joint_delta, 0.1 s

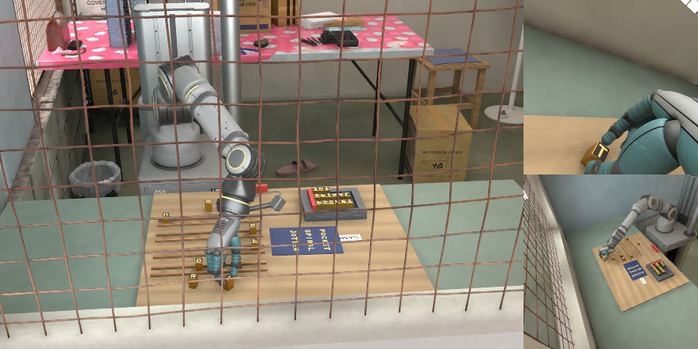R joints -6 51 22 64 122 -55 -87, 655 119 39, 10 10 -99, 72 -69 0, 11, tips 13 22 104, 13 56 105, 6 36 62. Torso joints 485. Base. Camera 1624 114 743, -89 7 -45, 8 100 -1

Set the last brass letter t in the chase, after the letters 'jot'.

R498503498500497502505495t500504500i500495500m500500500 B500500500
